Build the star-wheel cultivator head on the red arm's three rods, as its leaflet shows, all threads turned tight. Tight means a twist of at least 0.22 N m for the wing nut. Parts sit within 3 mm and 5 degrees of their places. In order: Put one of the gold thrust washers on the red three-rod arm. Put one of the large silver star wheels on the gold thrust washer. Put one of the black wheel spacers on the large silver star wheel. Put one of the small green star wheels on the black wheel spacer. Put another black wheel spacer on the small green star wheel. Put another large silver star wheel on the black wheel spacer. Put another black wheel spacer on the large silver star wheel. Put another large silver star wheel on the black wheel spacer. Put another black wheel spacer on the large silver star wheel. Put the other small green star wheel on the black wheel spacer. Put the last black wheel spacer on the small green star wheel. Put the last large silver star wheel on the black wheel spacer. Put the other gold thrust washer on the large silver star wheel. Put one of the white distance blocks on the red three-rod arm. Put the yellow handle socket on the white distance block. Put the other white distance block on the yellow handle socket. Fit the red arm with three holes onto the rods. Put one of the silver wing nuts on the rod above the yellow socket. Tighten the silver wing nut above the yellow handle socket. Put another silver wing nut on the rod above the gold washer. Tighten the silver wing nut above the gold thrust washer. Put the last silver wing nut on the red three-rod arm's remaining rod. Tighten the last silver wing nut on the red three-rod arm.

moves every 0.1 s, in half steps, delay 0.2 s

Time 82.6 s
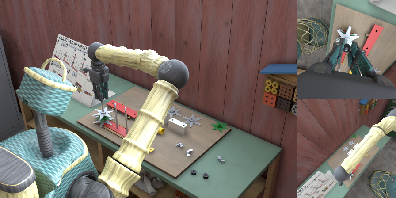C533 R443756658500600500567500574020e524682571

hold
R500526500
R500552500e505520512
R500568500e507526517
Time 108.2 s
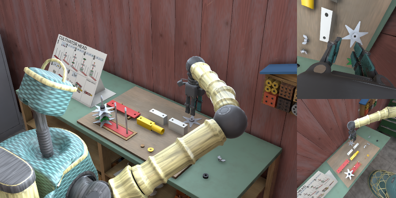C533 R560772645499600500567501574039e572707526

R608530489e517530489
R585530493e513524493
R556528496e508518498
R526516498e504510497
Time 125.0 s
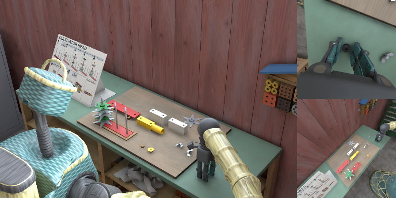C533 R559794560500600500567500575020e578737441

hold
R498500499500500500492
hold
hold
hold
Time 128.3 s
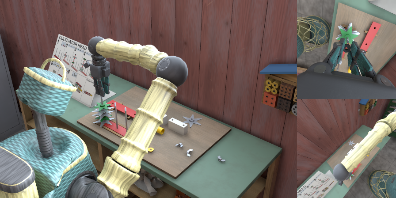C533 R443749658500600500566500575019e522677568

R500500500
hold
hold
hold
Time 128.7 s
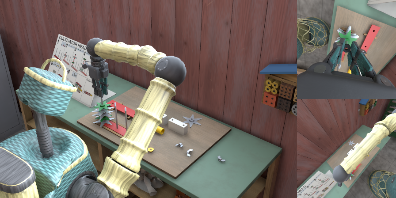C533 R443750658500600500566500575019e522677568

R501502498
R501506498
R500510500
R500510500
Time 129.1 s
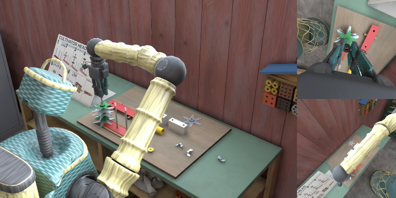C533 R443751658500600500566500575019e522678568

R500510500
R500510500
R500512500
R500512500
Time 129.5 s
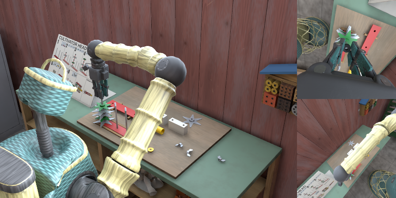C533 R443753658500600500566500575019e522678569

R500510500
R500510500
R500508500
hold
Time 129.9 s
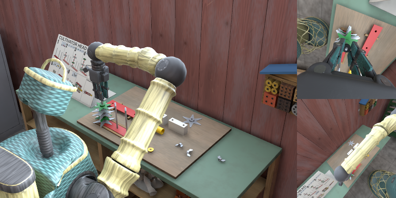C533 R443755658500600500566500575019e522679569

R500508500498500499500
hold
R500500500500500500500
hold
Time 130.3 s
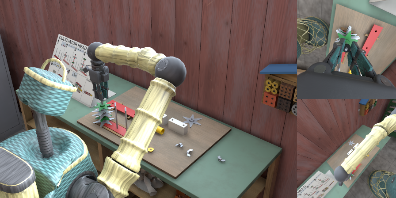C533 R443755658500600500566500575019e522679569

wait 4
R498500499
hold
hold
hold
R501500498
hold
R502500501
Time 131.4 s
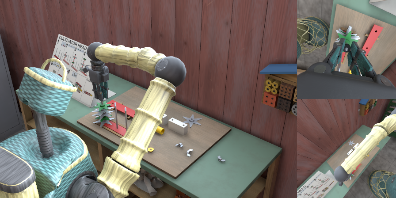C533 R443755658500600500566500575019e522678569

hold
R501500503
hold
R499502502
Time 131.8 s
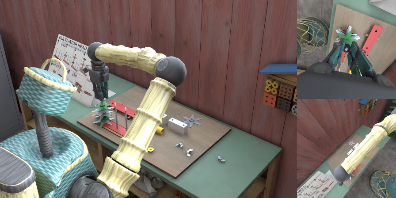C533 R443755658500600500566500575019e522679569

hold
R498502499
R501504498
hold
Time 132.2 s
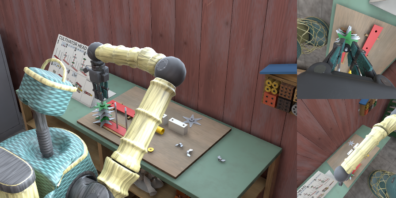C533 R443756658500600500566500575019e522678569

hold
R500500500
hold
R500504500
R498518499
R498532499
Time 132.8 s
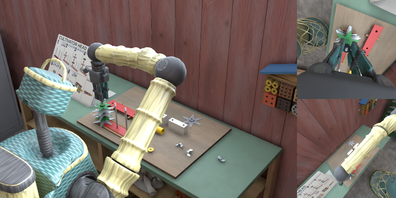C533 R443756658500600500566500575019e522679569

R500532500
R500524500500500500516
R498512499
hold
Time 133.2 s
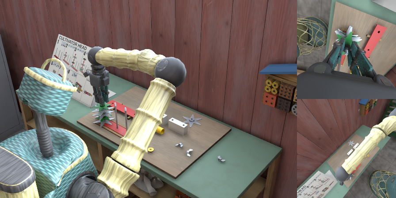C533 R443762658500600500566500575019e522680571

hold
hold
hold
R500470500e502496496
R502438501e500486487
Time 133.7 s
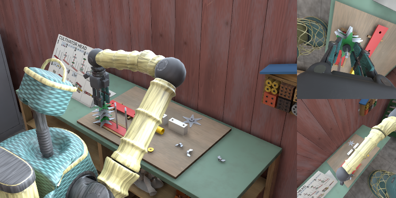C533 R443763658500600500566500575035e522680571

R513414500e500476475
R530410498e508476468
R567448497e534494466
R601498497500500500503e557514465
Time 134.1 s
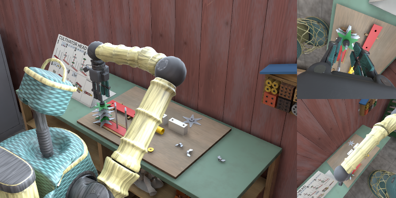C533 R445749658500600500566500575035e523676566

R618532499e569528464
R619540497e568532466
R613540496e563532466
R613540496e559532466
